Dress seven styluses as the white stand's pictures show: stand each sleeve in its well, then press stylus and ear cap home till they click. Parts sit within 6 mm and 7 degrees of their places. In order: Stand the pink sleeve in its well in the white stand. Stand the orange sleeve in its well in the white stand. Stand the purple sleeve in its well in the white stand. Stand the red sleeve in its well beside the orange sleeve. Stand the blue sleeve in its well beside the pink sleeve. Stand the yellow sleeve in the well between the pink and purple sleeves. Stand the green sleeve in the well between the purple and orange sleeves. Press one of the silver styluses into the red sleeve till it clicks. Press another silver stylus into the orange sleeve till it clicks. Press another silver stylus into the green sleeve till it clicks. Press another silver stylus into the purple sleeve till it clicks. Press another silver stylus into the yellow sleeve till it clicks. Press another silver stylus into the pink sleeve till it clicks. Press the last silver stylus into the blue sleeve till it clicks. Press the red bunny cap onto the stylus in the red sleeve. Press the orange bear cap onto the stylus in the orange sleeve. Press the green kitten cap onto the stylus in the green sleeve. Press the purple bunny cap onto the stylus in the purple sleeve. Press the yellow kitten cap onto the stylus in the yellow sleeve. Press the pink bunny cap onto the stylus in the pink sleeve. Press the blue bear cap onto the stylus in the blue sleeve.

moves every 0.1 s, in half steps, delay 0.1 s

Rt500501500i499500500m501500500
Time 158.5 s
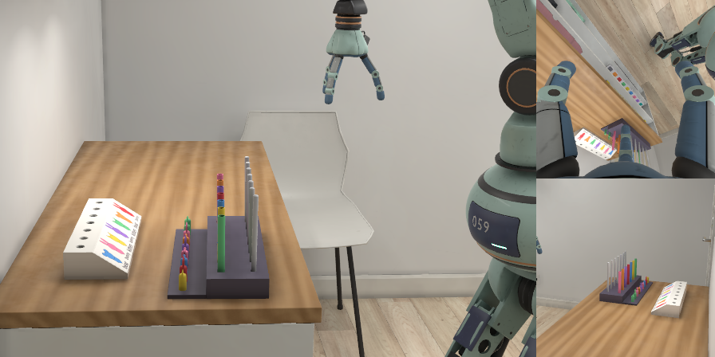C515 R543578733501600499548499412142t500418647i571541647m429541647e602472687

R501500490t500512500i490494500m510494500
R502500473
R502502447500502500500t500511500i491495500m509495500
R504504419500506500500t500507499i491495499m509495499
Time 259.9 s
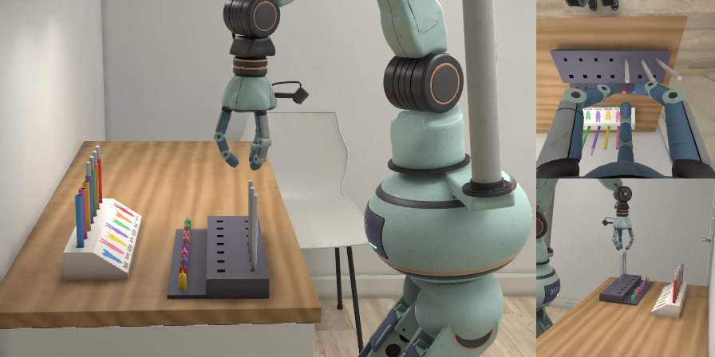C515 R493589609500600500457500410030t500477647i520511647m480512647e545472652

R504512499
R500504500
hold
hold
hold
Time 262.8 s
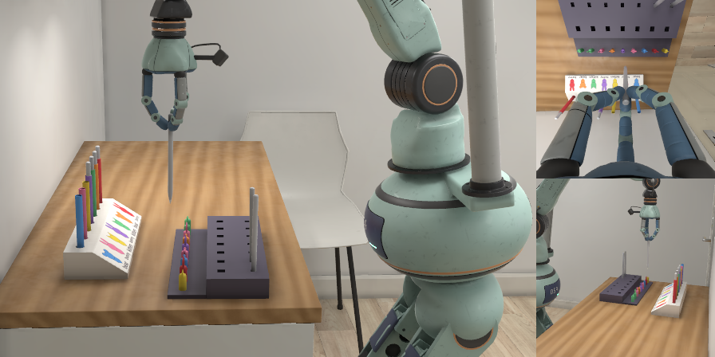C515 R451572616501600500458500409003t500490646i508505647m493504646e526482649

R405470516m518490487
R405470516
R406472518
R408474518
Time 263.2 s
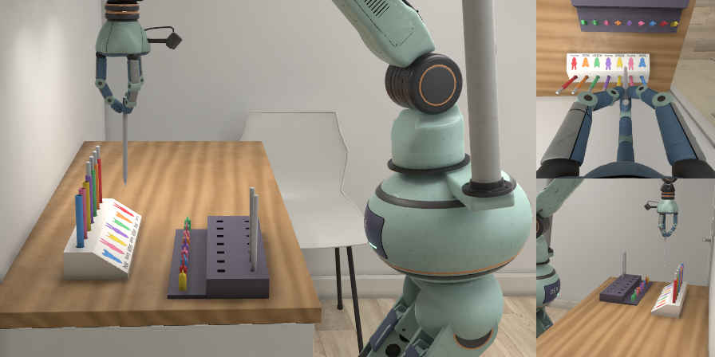C515 R430565620501600499458500409003t500490646i509505647m493504646e512493648

R421482514
R437490509
R456496506
R474498504
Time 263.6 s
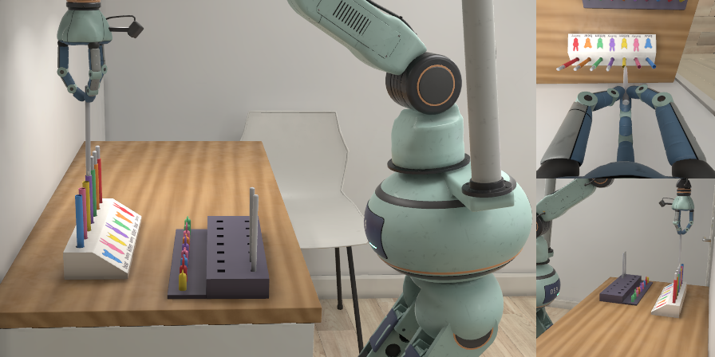C515 R417563622501600499458500409003t500490646i509505647m493504646e501506647

R488498502t500514492i484488488m515491490
R496500501t500511494i487490491m512493492
hold
hold
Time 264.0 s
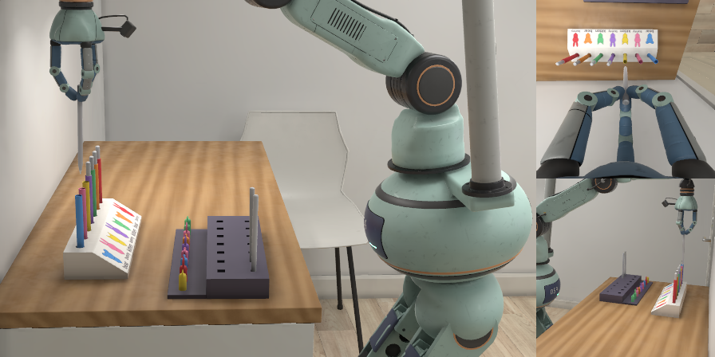C515 R414562623500600500458500409003t500490646i509505647m493504646e497512646

hold
R504506501502500498500
R509512505499500496500
R507514503499500496500
R502516502
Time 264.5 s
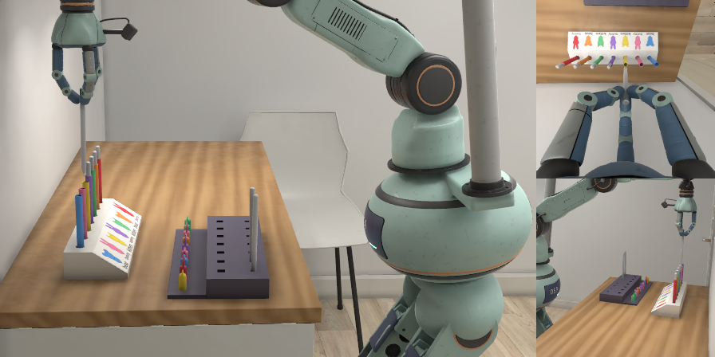C515 R416565623502600500458501409003t500490646i509505647m493504646e498511646

R500522500
R500528500
R500542500
R500560500
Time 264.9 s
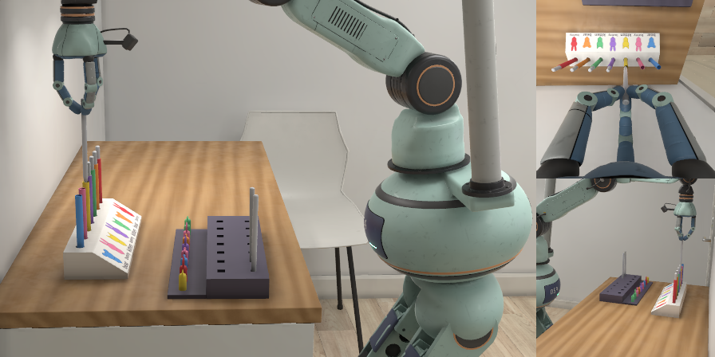C515 R416571623502600500458501409003t500490646i509505647m493504646e498510647

R500574500
R500580500t501513493i485489490
R500582500t501514492i483488488m515491490
R500582500t501516491i482487486m516490488
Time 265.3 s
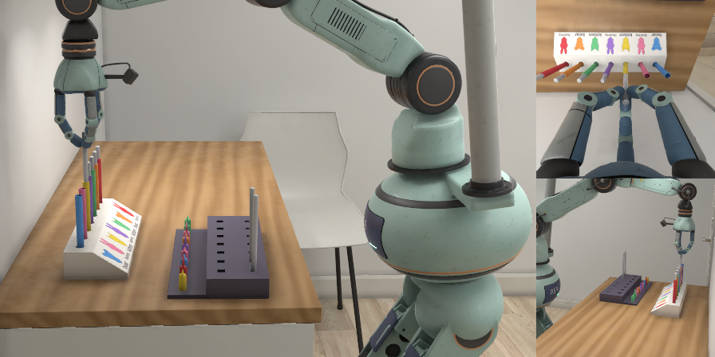C515 R416589623503600500458501409003t500490646i509505647m493504646e497512646

R500568500t501514492i484488488m515491490
R500554500t501512493i486489490m512492492
R500536500t501512494i487489491m511493493
R500524500t501512494
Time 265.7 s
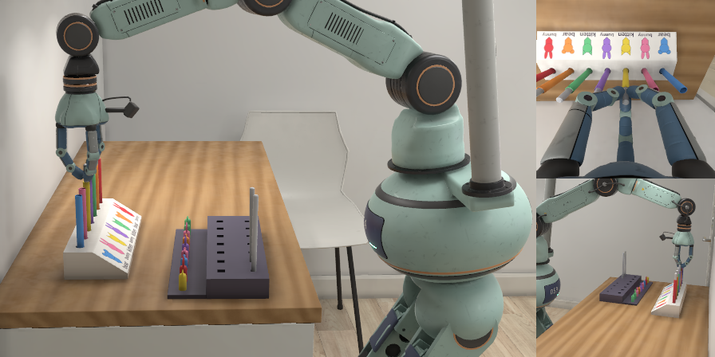C515 R416601623503600500458501409003t500490646i509505646m493504646e495516646

R500518500t501512494
R500524500t501514493i485488489m513492492
Rt501515491i483487487m515491490
Rt500516491i480489486m519489486
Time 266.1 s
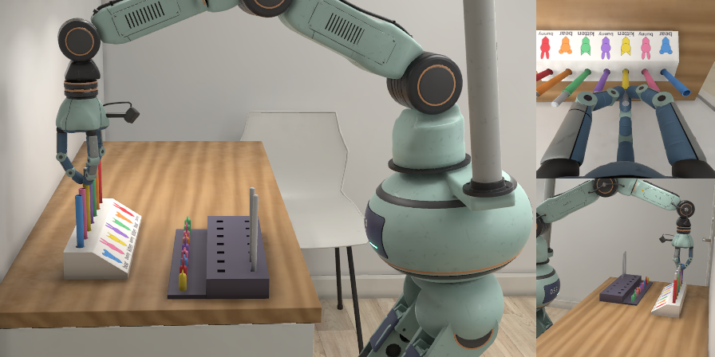C515 R416602623502600500458500409002t500490646i509505646m493504646e495516646

Rm519489487
Ri480489487
Rt500512494i485491491m514492491
R500510500t500504498i495497497m505497497
R500500500t500499500i501500500m499500500
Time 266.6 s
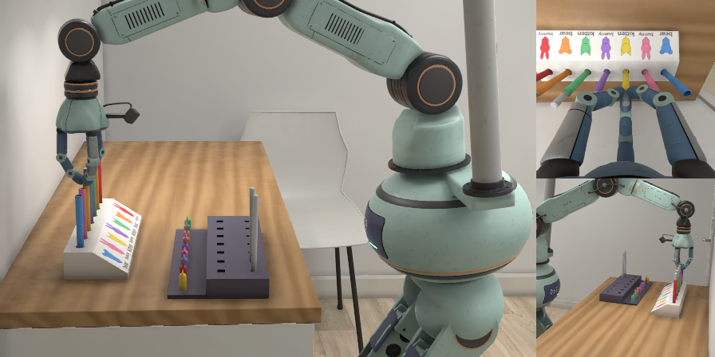C515 R416602623502600500458500409002t500491646i509505646m493504645e495516646

R500490500t500497500i503501500m498501500
R500482500t500495500i503502500m497502500
R500472498
R502468498t500498500m497502500
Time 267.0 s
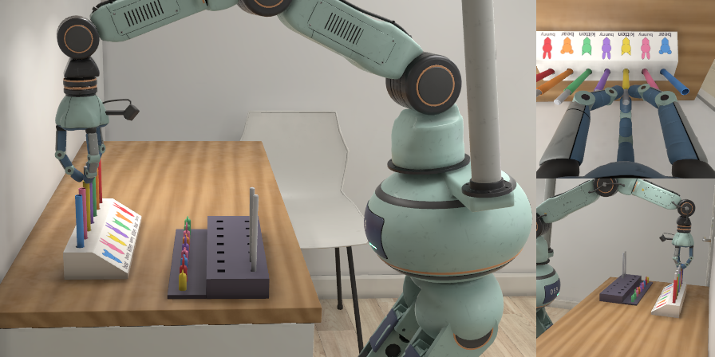C515 R416599623502600500458501409009t500486646i512507646m491506646e496515646

R502472500t500499500i501500500m496502500
R502478500t500499500i501500500
R502488500t500499501m497501501
Ri501501501
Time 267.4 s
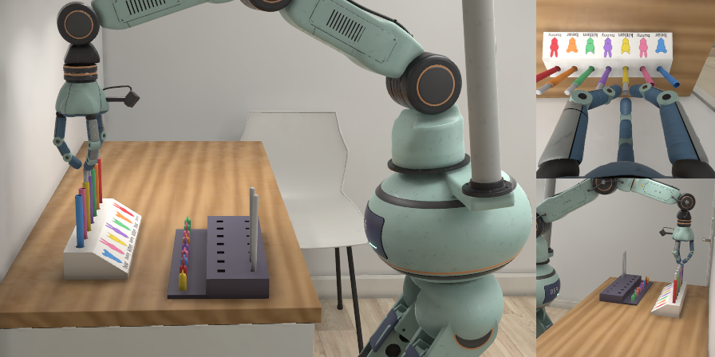C515 R416593623502600500458501409014t500485646i513508646m487508646e497513646

hold
hold
hold
Rt500499500
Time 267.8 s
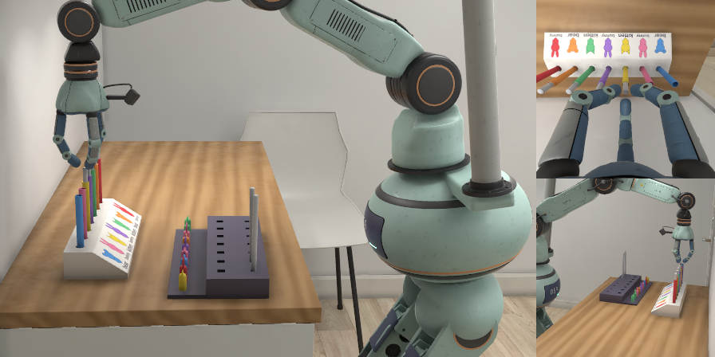C515 R416593623502600500458501409017t500484647i514509647m486508647e497513646

hold
Rt500506500i495497500m505498500
Rt500506500
Ri495497500m505497500
Rt500506500i495496500m505497500
Rt500506500i495497500m505497500
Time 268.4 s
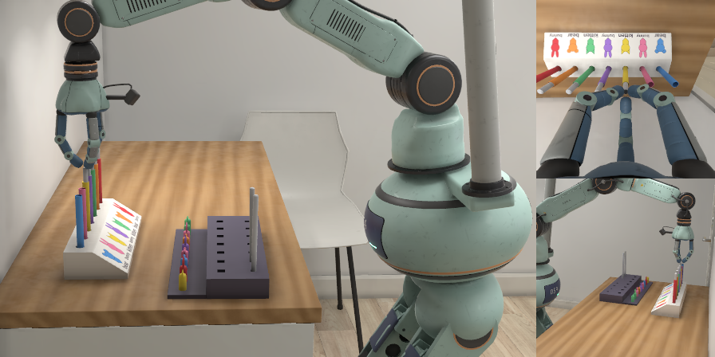C515 R416593623502600500458501409007t500489647i510506647m490506647e497513646

Rt500506500i494497500m505497500
R500502500t500502499i496498498m503498499
R500508500t500506497i493495496m506496496
R500516500t500506497m506496496
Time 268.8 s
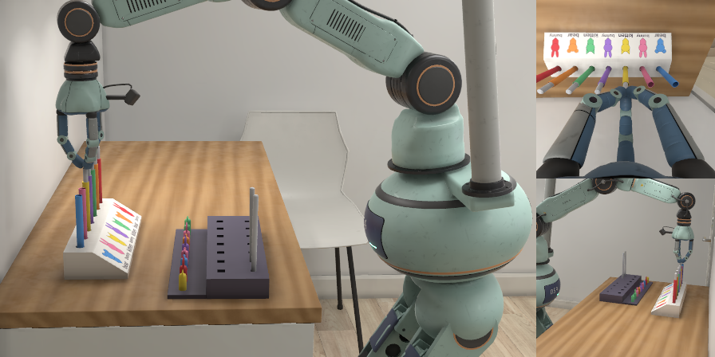C515 R416593623502600500458501409000t500493648i507504648m493505648e497513646

R500520500i493496497m506496497
R500524500t500507497i491495495m509495496
R500530500m508495496
R500534500
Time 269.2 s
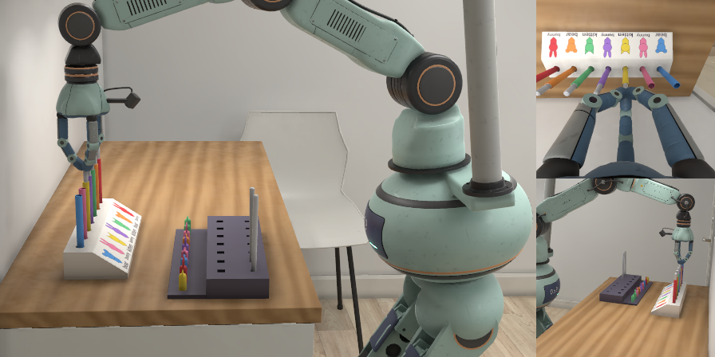C515 R416595623502600500458500409000t500494647i505503647m494504647e496513646

R500536500t500507497
hold
hold
R500518500t500503499i496497498m504497498
R500504500t500499500i500499500m500499500
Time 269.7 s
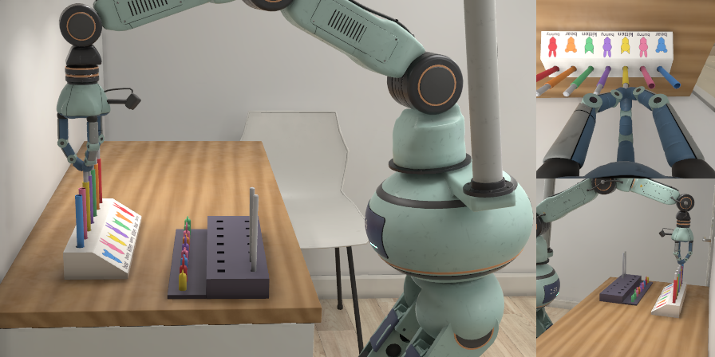C515 R416595623502600500458500409000t500494647i505504647m494504646e496513646

R498496500t500498500i502501500m498501500
R500492500t500496500i504502500m497502500
R500486500t500490500i509505500m491506500
R500480500t500485500i513507500m487507500
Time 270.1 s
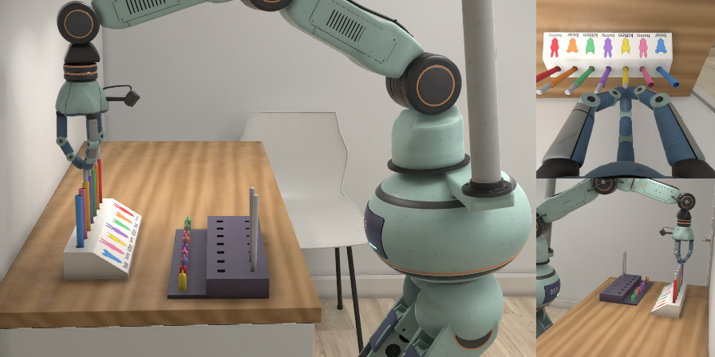C515 R416593623502600500458501409005t500490647i509505647m491506646e497513646

R500482500m489506500
R500486500
hold
R500498500
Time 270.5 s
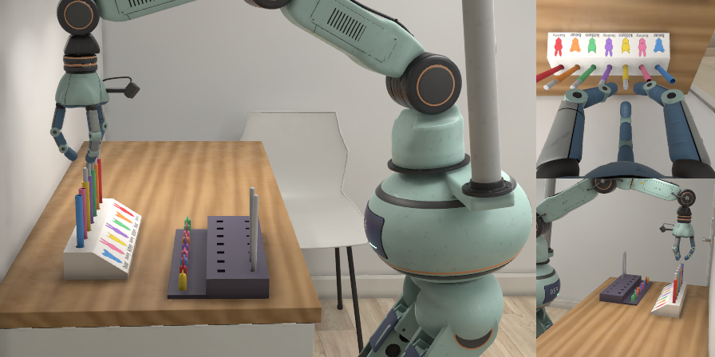C515 R416590623502600500458501409029t500477647i519511647m481511646e497512646

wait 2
B500502500
B503509500
B506517500
B508522500
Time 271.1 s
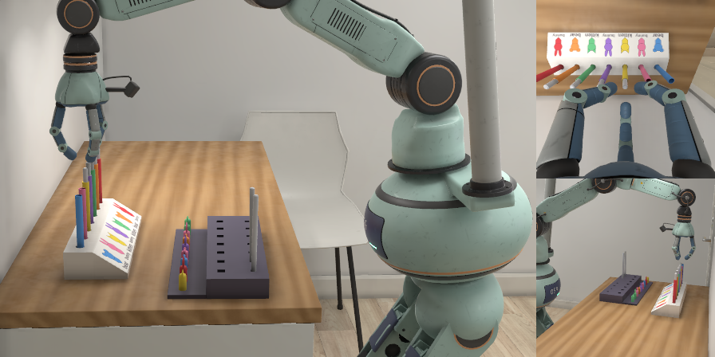C515 R416590621502600499458500409030t500477647i520511647m480512647e496512643

B508522500
B506517500
hold
hold
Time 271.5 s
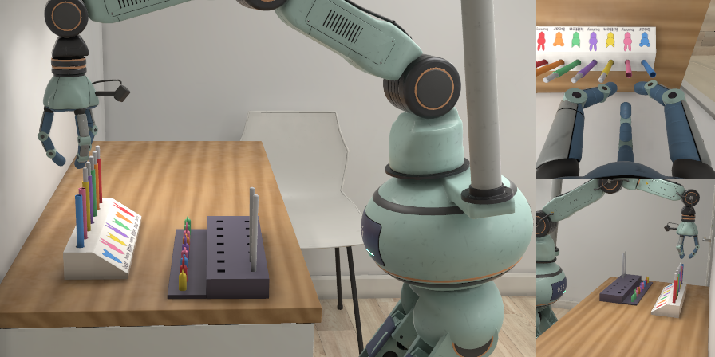C515 R413590611502600500458501409030t500477647i520511647m480512647e494512635

hold
R512490500 B500501500
R527482492
R557482486
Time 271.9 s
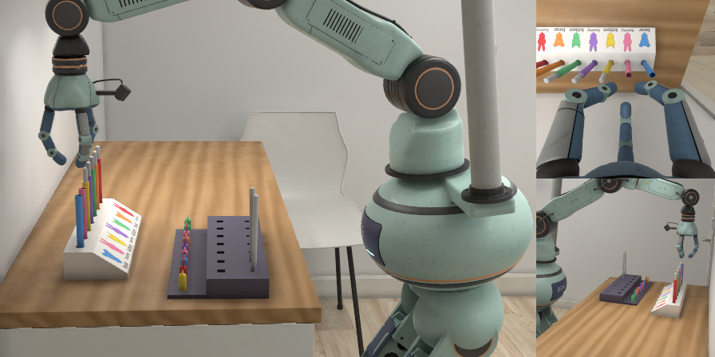C515 R415589612502600500458501409030t500477647i520511647m480512647e497508635

R587490485
R603494483
R606498480500500500500
R608500478500500500500
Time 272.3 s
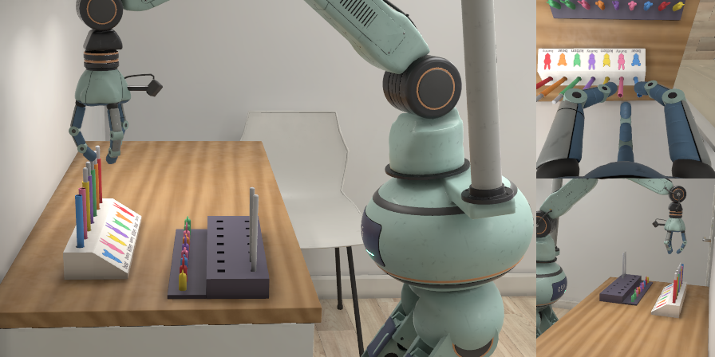C515 R434587608502600500458500409030t500477647i520511647m480512647e512491636

R606500480
R607500482500502500500
R607500482
R606498480
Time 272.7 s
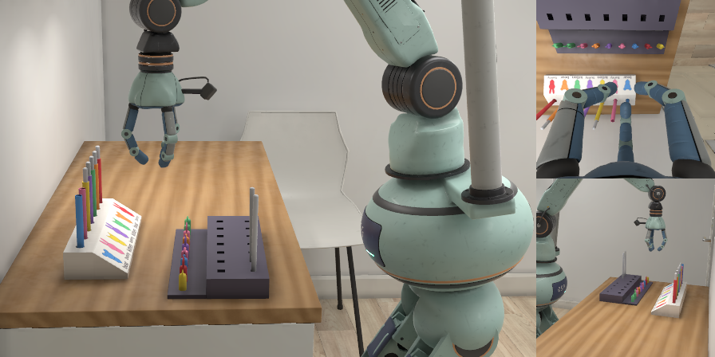C515 R458587604500600500457500410030t500477647i520511647m480512647e527479638

R606498480500500500500
R604500481
R602502481
R588506483
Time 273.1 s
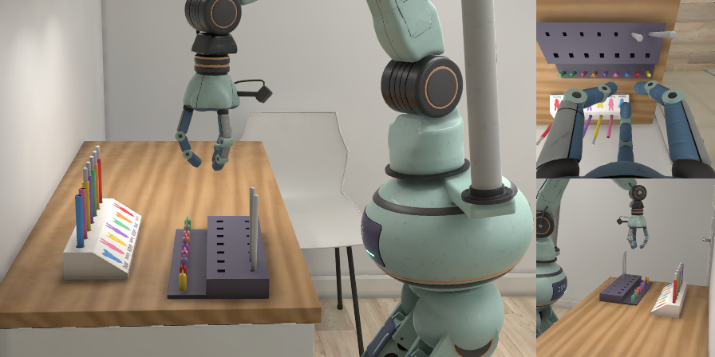C515 R481587600499600500457500410030t500477647i520511647m480512647e541473641

R569510488
R539516492
R518518495
R506512499
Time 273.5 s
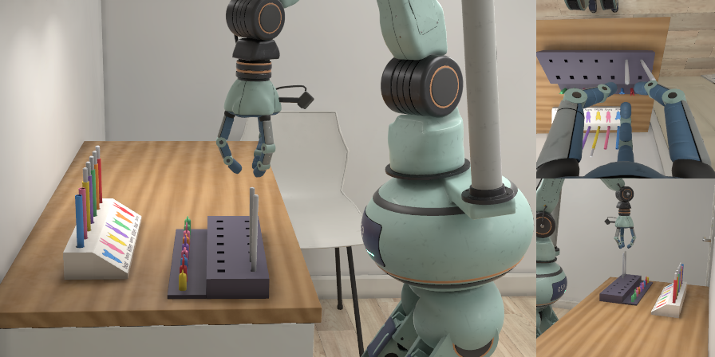C515 R494589598499600500457500410030t500477647i520511647m480512647e545471642

hold
R500502500
hold
hold
